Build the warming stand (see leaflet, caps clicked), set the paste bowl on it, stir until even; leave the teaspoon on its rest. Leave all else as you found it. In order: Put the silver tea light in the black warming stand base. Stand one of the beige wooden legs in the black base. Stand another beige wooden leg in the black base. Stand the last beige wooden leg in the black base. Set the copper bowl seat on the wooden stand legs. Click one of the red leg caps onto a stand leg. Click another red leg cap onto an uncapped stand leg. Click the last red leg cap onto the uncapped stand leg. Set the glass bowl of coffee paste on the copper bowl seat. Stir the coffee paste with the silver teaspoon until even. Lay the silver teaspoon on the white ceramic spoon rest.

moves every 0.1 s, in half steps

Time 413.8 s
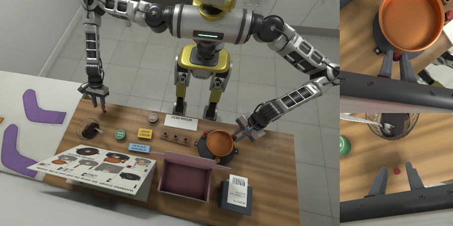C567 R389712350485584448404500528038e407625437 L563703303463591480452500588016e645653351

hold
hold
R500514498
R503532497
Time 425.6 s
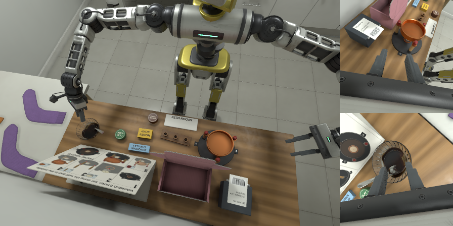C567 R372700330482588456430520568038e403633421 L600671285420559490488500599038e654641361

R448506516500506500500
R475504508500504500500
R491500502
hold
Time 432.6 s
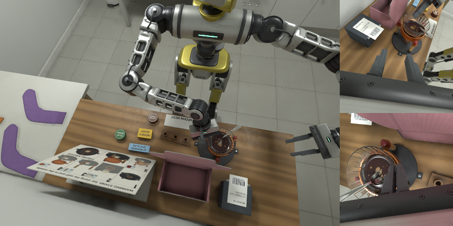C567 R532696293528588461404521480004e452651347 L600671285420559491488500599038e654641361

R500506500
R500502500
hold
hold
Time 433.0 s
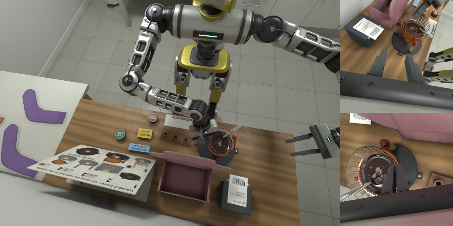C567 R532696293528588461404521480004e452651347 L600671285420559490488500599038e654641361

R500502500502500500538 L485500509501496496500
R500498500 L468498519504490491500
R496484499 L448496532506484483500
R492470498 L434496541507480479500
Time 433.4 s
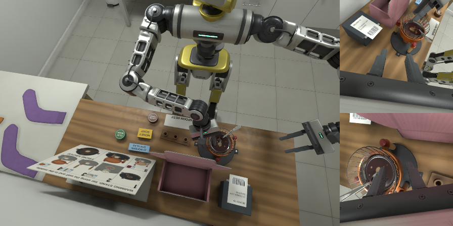C567 R532695293528588462404521480042e452650347 L594671288425565487482499598038e656638365

R488458499496496499500 L424498549508478475500
R481450501494492499500 L421500550508476475500
R465448510488484499500 L421504550508476475500
R450452518482476497500 L421508550510476476500
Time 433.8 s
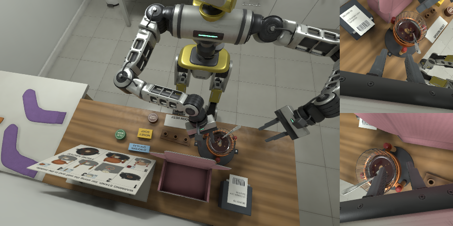C567 R527685294531586459406521473042e446646348 L578671299441578480465498594038e656636365

R441458522480472497500e416482545 L423514551510476476500
R436464523480470497500 L428520546510478478500
R438468525480470497500 L451526531507482481500
R435470527481470495500 L473528518503486486500
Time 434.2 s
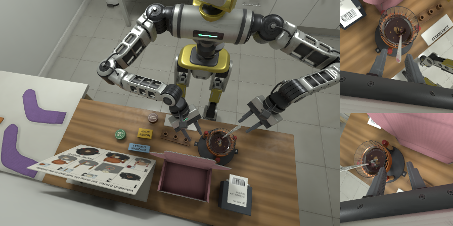C567 R514677299542578454415517451042e428644359 L564675308458588477451500587038e649644353

R435472529481470495500 L489518510
R435474529480472497500 L497506503
R435476529480472497500
R435476529480470497500
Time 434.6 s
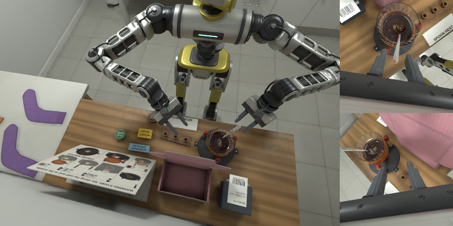C567 R500671305554570453428510432042e414643376 L562677309461589476448501586038e647646351

R434478531480470497500
R439478530482472497500
R451482523486478498500
R465490516490484499500
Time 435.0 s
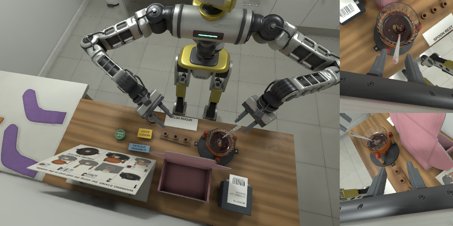C567 R488667311563563456441503419042e407641391 L562677309461589476449500586038e647646352

R483496508494492499500
hold
hold
R500502500
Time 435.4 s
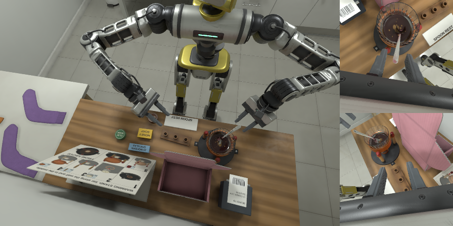C567 R485666312566561456445500417042e406641394 L562677309461589476448500586038e647646352

L500504500
L498516501500500498500
L497532503
L493544502502502500500
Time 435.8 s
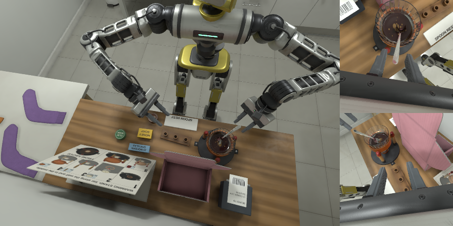C567 R485666312566561456445500417042e406641394 L562681309462589476449501586038e647647352

L491548502
L492542500500502500500
L493528496
L495514497
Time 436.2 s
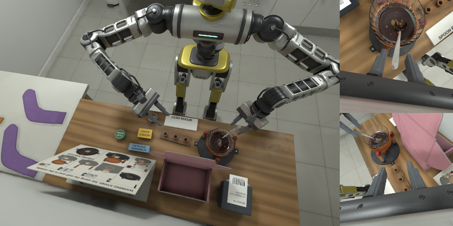C567 R485666312566561456445500417042e406641394 L560689309461589477450500586038e646650352

hold
hold
hold
L500498500500500500462
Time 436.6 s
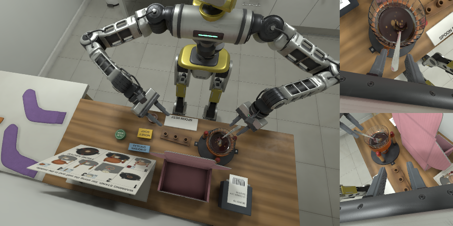C567 R485666312566561456445500417042e406641394 L560690309461589477450500586038e646651352

hold
hold
hold
L500492484504500493500
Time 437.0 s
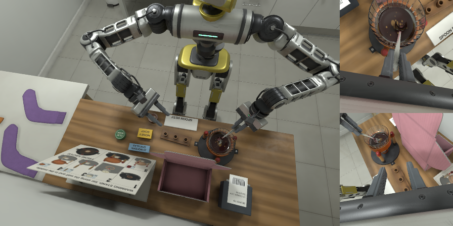C567 R485666312566561456445500417042e406641394 L560690309461589477450500586012e646651352

L499478454511500480500
L509468442518500470500
L527466457521500466500
L538470487519500466500
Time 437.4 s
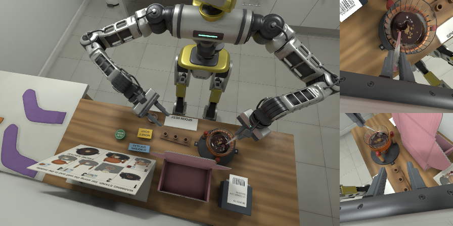C567 R485666312566561456445500417042e406641394 L562684300479597488450500586012e635651339

L535472515519500466500e473470466
L517478537518500470500e477462469
L495482550515500475500e478460472
L474490555508500484500e472462472
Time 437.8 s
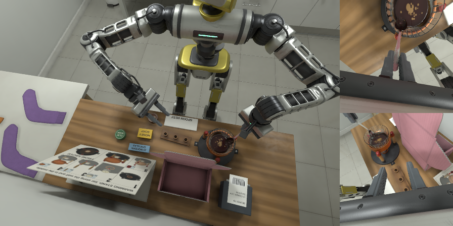C567 R485666312566561457445500417042e406641394 L566679306501600500450500586012e630644332

L455496548504500493500e472466474
L441500528e462468472
L436500500e449462466
L441500473e448466468
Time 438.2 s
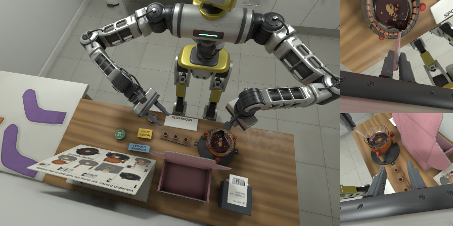C567 R485666312566561456445500417042e406641394 L555679312504600502450500586012e622636326

Re500498498 L460500448
L488500435
L520500429
L549502446
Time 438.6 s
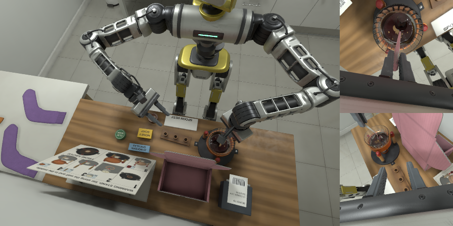C567 R485666312566561456445500417042e406641394 L550679302504600503450500586012e616633323

L572498477
L574500517
L558500554
L522500574
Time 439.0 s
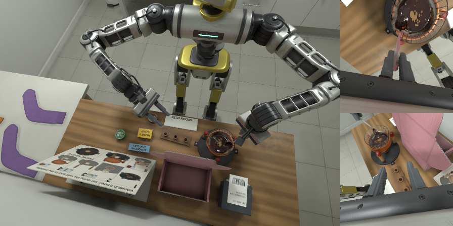C567 R485666312566561457445500417042e406641394 L564679300503600502450500586012e629633330

L481500576
L446500556
L424500522
L424500483
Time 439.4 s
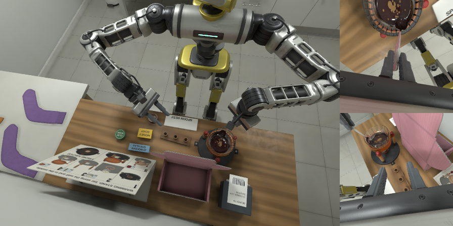C567 R485666312566561456445500417042e406641394 L557679313504600502450500586012e624634327

L442500446
L480500427500500500500
L519500424
L554500444
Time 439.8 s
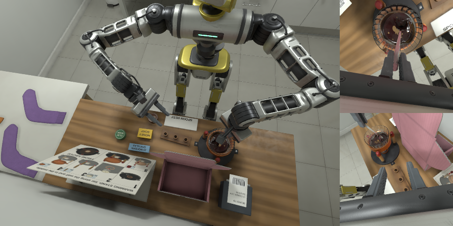C567 R485666312566561456445500417042e406641394 L551679300504600503450500586012e616634323

L576500476
L576500517
L558500554
L522500574
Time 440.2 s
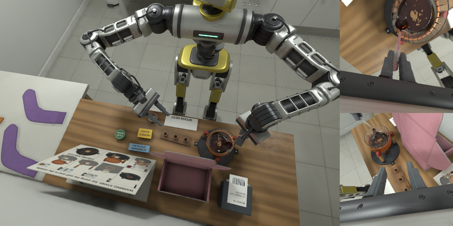C567 R485666312566561456445500417042e406641394 L564679300504600502450500586012e628634330

L481500576
L446500556
L424500524
L424500483
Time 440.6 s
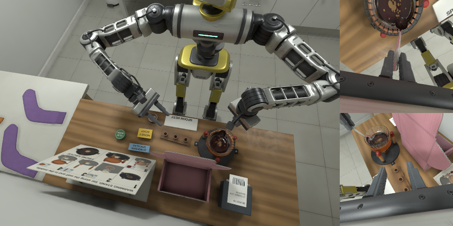C567 R485666312566561456445500417042e406641394 L557679313504600502450500586012e624635327

L442498444
L478498426
L519500424
L554500444
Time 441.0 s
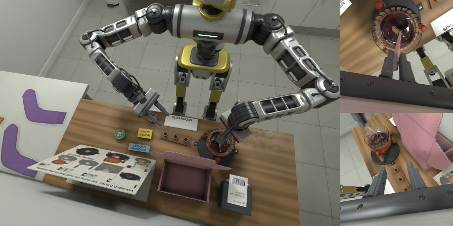C567 R485666312566561456445500417042e406641394 L551678300504600503450500586012e616634323

L576500476
L576500517e571494539
L558500556e564492539
L522500576
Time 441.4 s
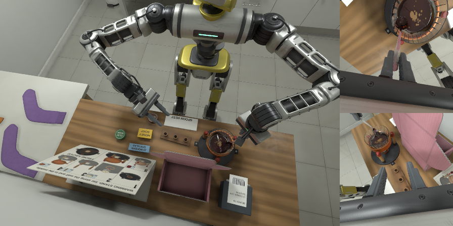C567 R485666312566561456445500417042e406640394 L565678302504600502450500586012e628633330

L481500576
L447498555
L424500522
L424500483
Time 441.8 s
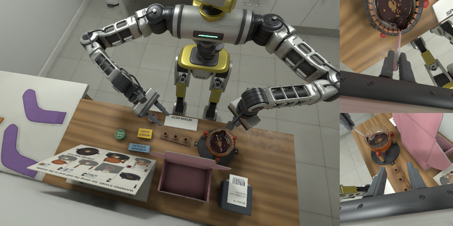C567 R485666312566561456445500417042e406641394 L559678313504600502450500586012e624634327

L442500446
L480500427
L519500424
L554500444
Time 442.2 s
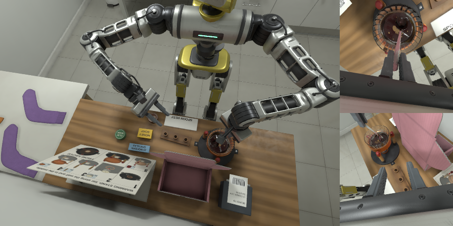C567 R485666312566561456445500417042e406641394 L551679300504600503450500586012e616634323

L576500476
L576500517
L558500556
L522500574
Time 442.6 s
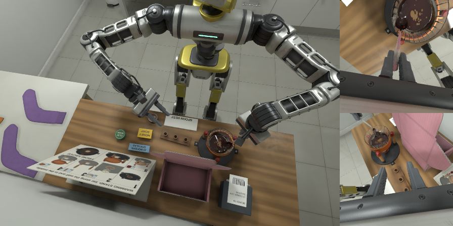C567 R485666312566561456445500417042e406641394 L565679302504600502450500586012e628634330

L481500576
L446500556
L424500524
L424500483e430492459
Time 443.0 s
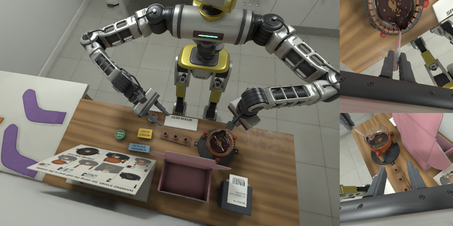C567 R485666312566561456445500417042e406641394 L559679313504600502450500586012e624635327

L442500444
L478500426
L519500424
L556500444
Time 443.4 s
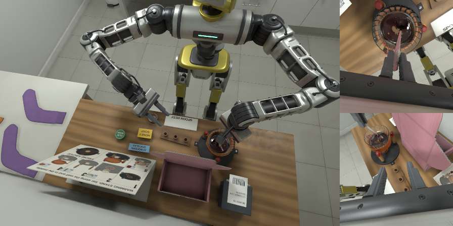C567 R485666312566561456445500417042e406641394 L551679300504600503450500586012e616633323

L578500477
L576500517
L556500554
L520500573
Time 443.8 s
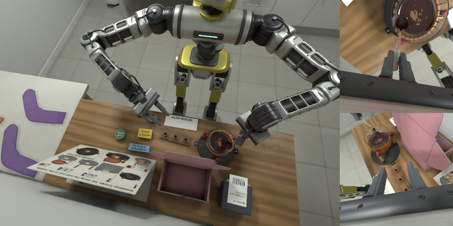C567 R485666312566561456445500417042e406641394 L564679300504600502450500586012e628634330

L480500578
L446500556
L424500522
L426500483
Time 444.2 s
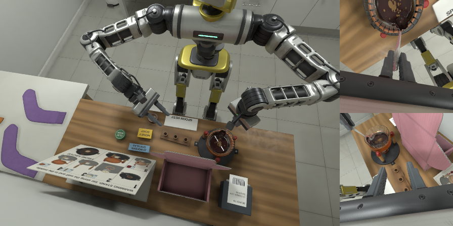C567 R485666312566561456445500417042e406641394 L556679313504600502450500586012e624634327

L444500446
L478500426
L518500422
L551498447
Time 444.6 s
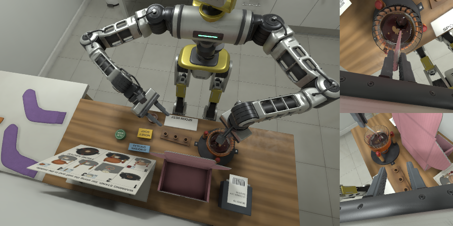C567 R485666312566561456445500417042e406641394 L551679300504600503450500586012e616634323

L572498485
L562500508
L533500508
hold
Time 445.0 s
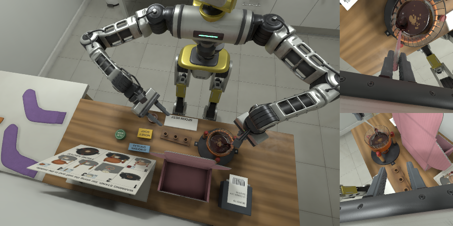C567 R485666312566561456445500417042e406641394 L562678298504600502450500586012e625634327

hold
hold
hold
L518500527e527496517
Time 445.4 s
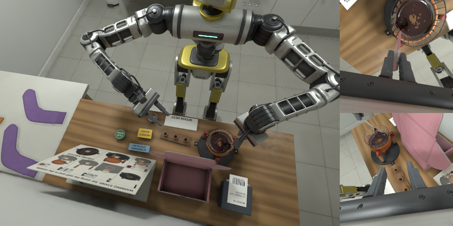C567 R485666312566561456445500417042e406641394 L562678298504600502450500586012e625634327

L529500557e546496530
L506500572e530498520
L466502568e493502494
L432500538e456502470
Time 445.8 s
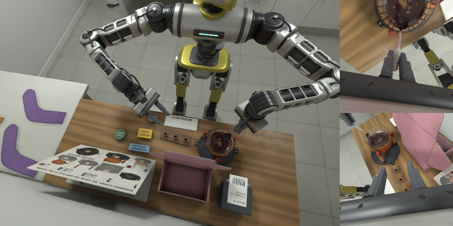C567 R485666312566561456445500417042e406640394 L564678310504600502450500586012e629633330

Re500506498 L420500504e432500458
L433498462
L459500434
L499498423
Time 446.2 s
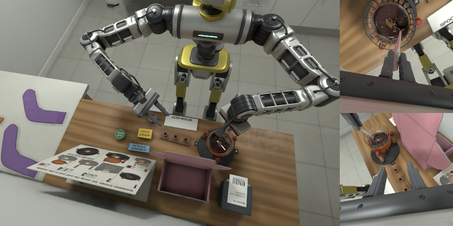C567 R485666312566561456445500417042e406641394 L549678306504600503450500586012e616633323

L536500431
L568500460
L580500496
L569500538
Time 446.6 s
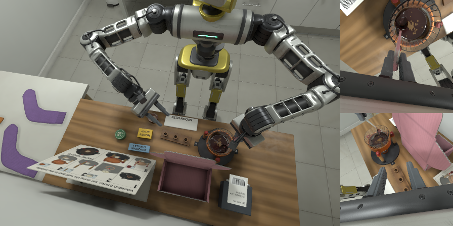C567 R485666312566561457445500417042e406641394 L561678297504600502450500586012e623633327

L543500567
L501500577
L462500569
L432500538
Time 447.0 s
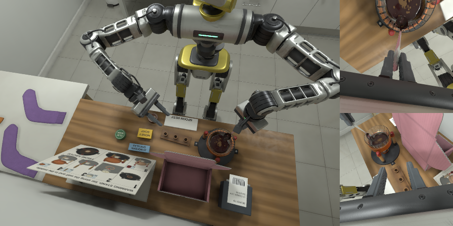C567 R485666312566561456445500417042e406641394 L563678311504600502450500586012e629634330

L420500504
L433500462
L459500434
L499500423e482490491
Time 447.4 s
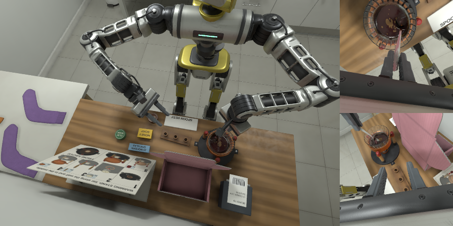C567 R485666312566561456445500417042e406641394 L549678306505600503450500586012e616634323

L536500431
L568500460
L580500496
L567500538
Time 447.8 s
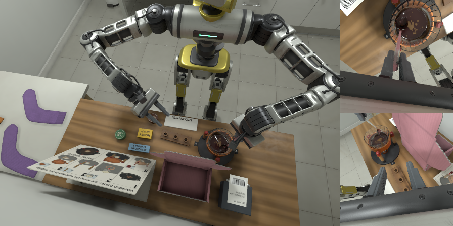C567 R485666312566561457445500417042e406641394 L561679297504600502450500586012e623633327

L541500566
L501500577
L464500569
L434500539
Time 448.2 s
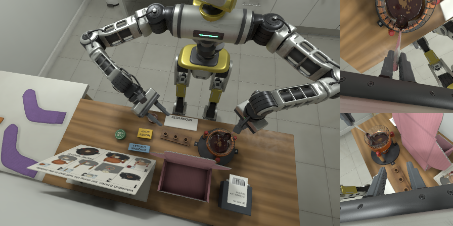C567 R485666312566561456445500417042e406641394 L563678311504600502450500586012e629633330

L420500504
L433500464
L459500436
L508500428
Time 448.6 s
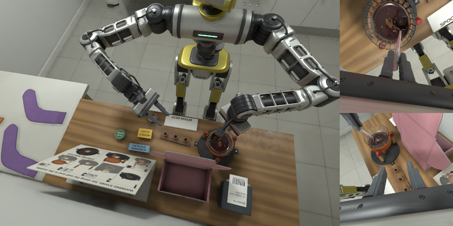C567 R485666312566561456445500417042e406641394 L550679308505600503450500586012e616634323

L550500441
L569498480
L562498522
L535500548
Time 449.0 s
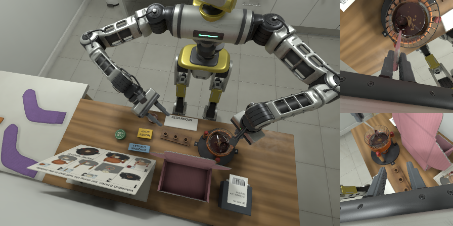C567 R485666312566561456445500417042e406641394 L561678301504600502450500586012e625634327

L505500555e521496514
Re500500498 L471500542e489494495
L449500520
L450502487
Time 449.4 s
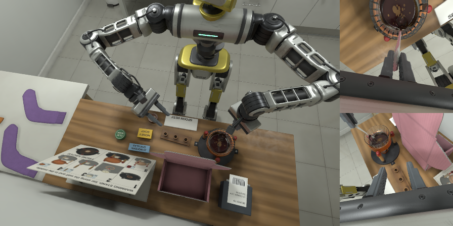C567 R485666312566561457445500417042e406641394 L557679310504600502450500586012e624633327

L465498458
L498500450
L528500456
L548500481
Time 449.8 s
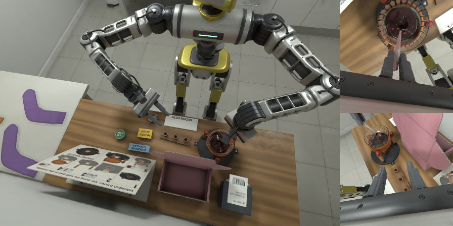C567 R485666312566561456445500417042e406641394 L554678301504600503450500586012e620633325

L552500513
L533500541
L503498552
L471500542
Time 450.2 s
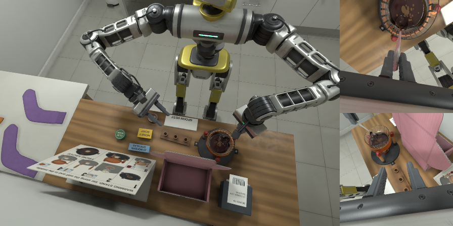C567 R485666312566561456445500417042e406641394 L562678307504600502450500586012e627633329

L449500520
L452500486
L467500459
L498500450
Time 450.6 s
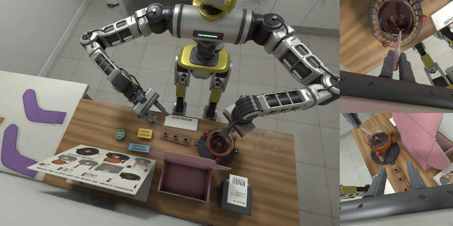C567 R485666312566561456445500417042e406641394 L553678305504600503450500586012e619633324

L528500456
L548500481
L550500513
L531500541
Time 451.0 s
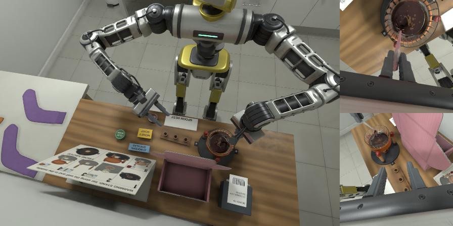C567 R485666312566561456445500417042e406641394 L561678301504600502450500586012e625633327

L505500553
L473500543
L452500519e466496479
L450500485e457494475
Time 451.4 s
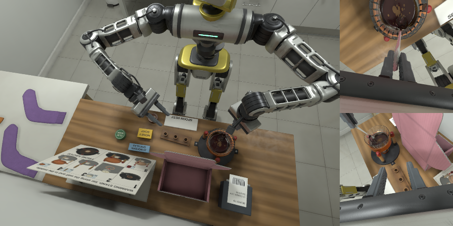C567 R485666312566561456445500417042e406640394 L558678309504600502450500586012e624633327

L465500460e462494478
Re500506498 L498500450
L528498456
L548498481
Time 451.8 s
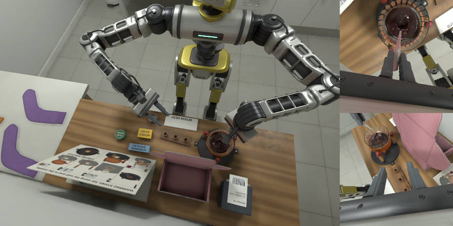C567 R485666312566561456445500417042e406640394 L555678300504600503450500586012e620632325

L552502513
L531498539
L503500552
L471500542
